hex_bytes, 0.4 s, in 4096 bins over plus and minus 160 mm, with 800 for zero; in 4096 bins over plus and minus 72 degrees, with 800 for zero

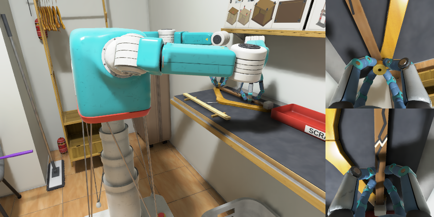R 347 325 899, 2 100 1, 93 -2 -36, 22, tips 0 -16 122, 19 0 122, 0 19 122, -17 0 123. L 262 314 1100, 0 100 0, -66 0 -75, 21, tips 0 17 123, 17 0 123, 0 -17 123, -17 0 123. Base. Camera 366, -2 37 93, 100 5 0

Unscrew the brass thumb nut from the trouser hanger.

800800800800800800F2D8008008008008008008008008008008008008027F88038037FC24CF45800800800800800800800800800800800800800800800
